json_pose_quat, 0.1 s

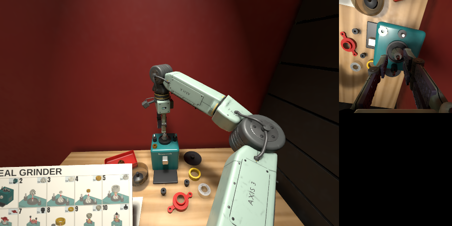R 691 219 242, 0 1 -100, 84 54 0, 30. Base. Camera 242 30 578, 83 29 -47, 33 -94 0
{"arm": {"position": [0.691, 0.219, 0.242], "rotation": [0.001, -0.480, -0.877, -0.002], "gripper": 0.030}, "base": [0.000, 0.000, 0.000]}

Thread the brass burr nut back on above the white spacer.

{"arm": {"position": [0.659, 0.233, 0.242], "rotation": [-0.002, -0.279, -0.960, 0.001], "gripper": 0.034}}
